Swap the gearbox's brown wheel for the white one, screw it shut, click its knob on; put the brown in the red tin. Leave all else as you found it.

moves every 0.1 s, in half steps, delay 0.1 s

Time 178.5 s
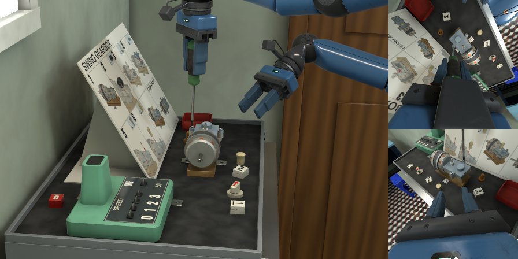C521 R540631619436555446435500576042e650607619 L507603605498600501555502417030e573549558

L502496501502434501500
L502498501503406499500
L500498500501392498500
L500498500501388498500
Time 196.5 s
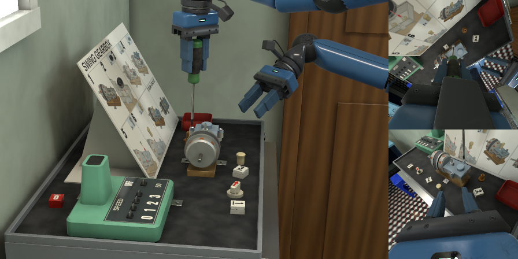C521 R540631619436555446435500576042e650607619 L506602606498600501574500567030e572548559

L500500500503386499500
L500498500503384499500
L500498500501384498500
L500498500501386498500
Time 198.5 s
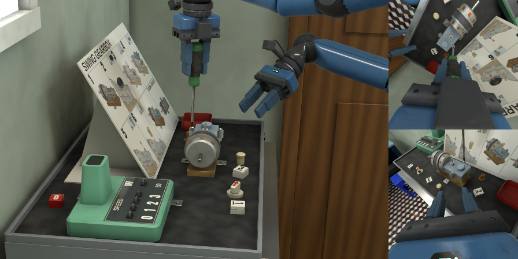C521 R540631619436554446435500576042e650607619 L507604605497600502405498467030e573550558

L503512499496616500500
L503512499496616498500
L501512498496616498500
L503512499496618498500
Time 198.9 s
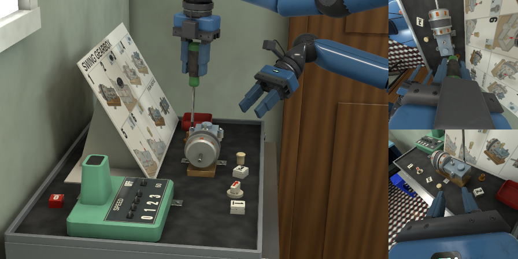C521 R540631618436554446435500576042e650607619 L507604606497600502414497551030e573550558

L503512499496618500500
L504512497496618500500
L504512497496618498500
L504512497496618498500
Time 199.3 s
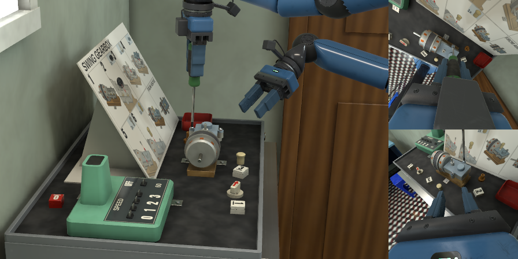C521 R540631618436554446435500576042e650607619 L507604606497600502486498599030e573550558

L503512499496618498500
L503512499496618498500
L504512497496618498500
L504512497496618498500
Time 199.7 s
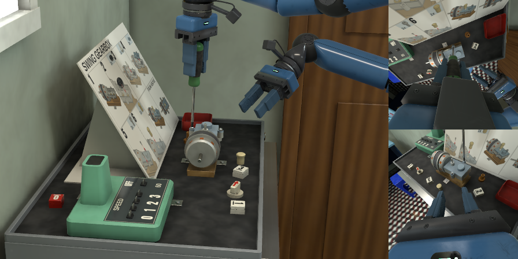C521 R540631618436555446435500576042e650607619 L507604606497600502569501573030e573550558

L504512497496616500500
L504512497497616501500
L504512497496618498500
L504512497496618498500
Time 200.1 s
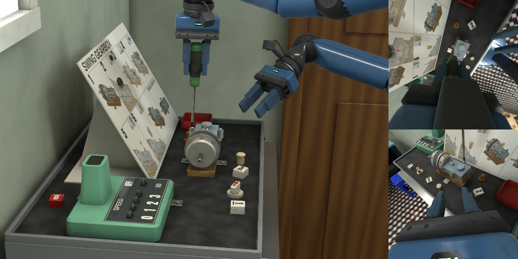C521 R540631618436554446435500576042e650607619 L507604605497600502600503493030e573551558

L504510497496616498500
L501508498496604498500
L501506498496584498500
L503506499498548499500
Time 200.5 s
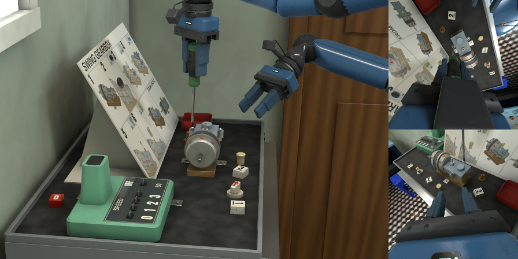C521 R540631618436555446435500576042e650607619 L507604605498600502569503428030e573550558

hold
hold
L503506499499502497500
hold
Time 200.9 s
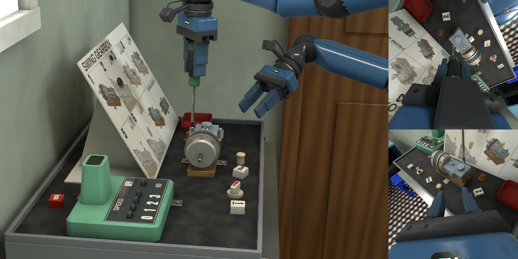C521 R540631618436555446435500576042e650607619 L507604605497600501553502415030e573550558

L501502498499500497500
L500492500501496498500
L500488500501486498500
L500490500500472500500
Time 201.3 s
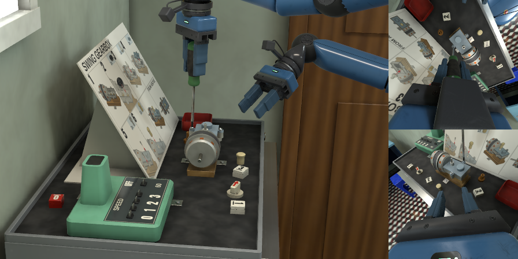C521 R540631619436555446435500576042e650607619 L507603606498600502555502417030e573550558

L502496501500448500500
L502498501501418498500
L500498500503398499500
L499498502503390499500
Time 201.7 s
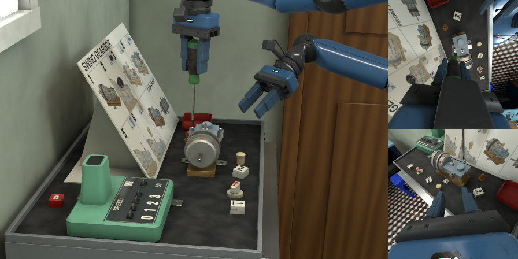C521 R540631619436555446435500576042e650607619 L507602606499600501588502453030e572548558

L500500500503386499500
L500498500503386499500
L502498501501384498500
L502498501501384498500
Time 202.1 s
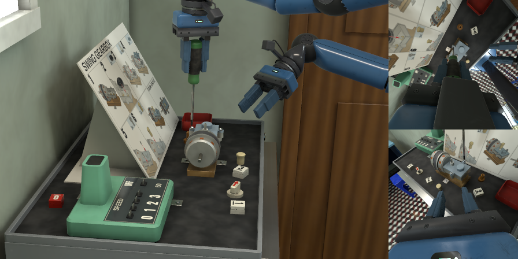C521 R540631619436555446435500576042e650607619 L506603606498600502592501538030e573549558

L500498500503386499500
L500500500503386499500
L500500500503384499500
L500498500503384499500
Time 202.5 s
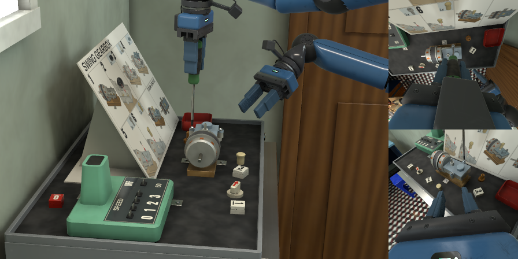C521 R540631619436555446435500576042e650607619 L507603606498600501539500592030e572548558

L499498497503386499500
L499498497503384499500
L501498498503384499500
L500498500503384499500
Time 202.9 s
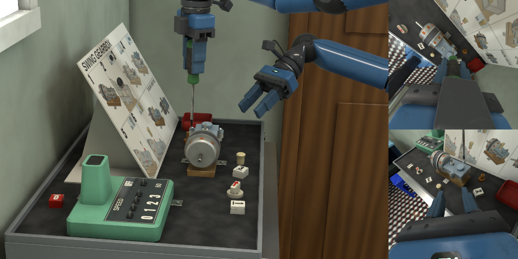C521 R540631619436555446435500576042e650607619 L506602606498600501443498582030e572548558

L500500500503384499500
L500500500503386499500
L503498499503386499500
L503498499503384499500
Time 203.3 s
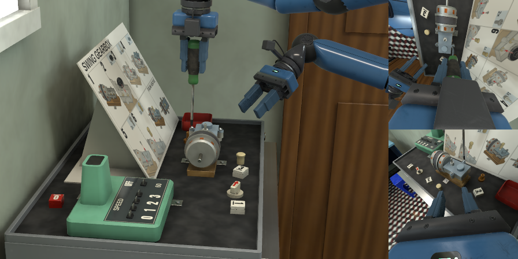C521 R540631619436555446435500576042e650607619 L506603606498600501402498518030e572548558

L501500498503394499500
L500500500501408498500
L500504500501434498500
L503510499500470500500
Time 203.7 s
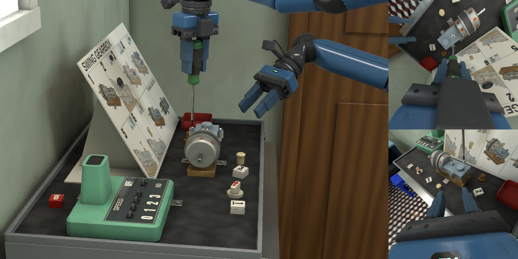C521 R540631619436555446435500576042e650607619 L506603606498600501422499437030e572548558

L504512497500504500500
L504508497500528500500
L504508497500550500500
L504510497498576499500
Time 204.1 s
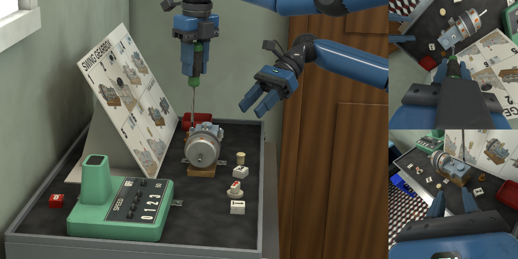C521 R540631618436555446435500576042e650607619 L507604605498600501418499443030e573549558

L503512499496592498500
L503512499496600500500
L503512499496604500500
L501512498496604498500
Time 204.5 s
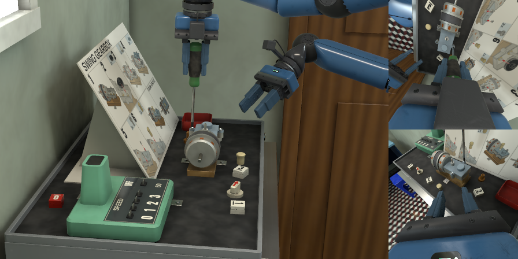C521 R540631618436554446435500576042e650607619 L507604606497600501400497509030e573550558

L501512498496604498500
L502512496498604499500
L504512497498604499500
L503512499496604498500
